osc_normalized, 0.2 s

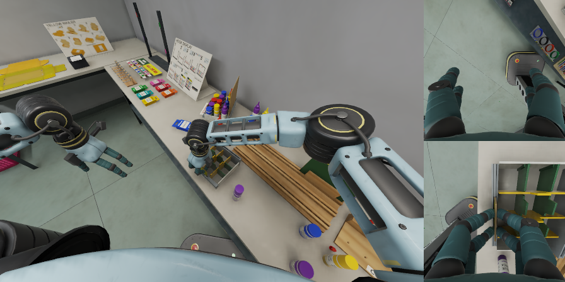R 399 100 70, 5 4 -100, 82 -58 1, 0, tips 19 -5 131, 19 10 131, -19 9 131, -19 -6 131. L 299 388 181, 0 0 -100, 0 -100 0, 112, tips 19 66 131, 19 -66 131, -19 -66 131, -19 66 131. Base. Camera 128 14 598, 62 9 -78, 15 -99 0

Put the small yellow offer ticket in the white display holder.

[-0.009, -0.012, -0.019, 0.010, -0.019, -0.004, 1.00, 0.000, -0.008, 0.000, 0.000, 0.012, 0.006, 0.000, 0.015, 0.005, 0.000, -0.013, 0.006, 0.000, 0.000, 0.000, 0.000, 0.000, 0.000, -1.00, 0.000, 0.000, 0.000, 0.000, 0.000, 0.000, 0.000, 0.000, 0.000, 0.000, 0.000, 0.000, 0.000, 0.000, 0.000]
